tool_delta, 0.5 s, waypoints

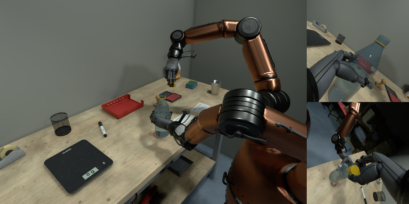R 82 340 799, -4 99 -14, -37 -14 -92, 25, tips 13 19 104, 20 56 105, 5 57 105, -9 36 47. L 31 467 748, 2 6 100, 100 0 -2, 70, tips 12 6 104, 17 -75 105, 3 -76 105, -11 -76 102. Camera 614, -1 48 88, 100 2 0

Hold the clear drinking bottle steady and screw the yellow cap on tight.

R500516458496505459485t501521494i499490497m500489496r500500500 L493516491507500500485t501482503i500512500m501507499r501505500
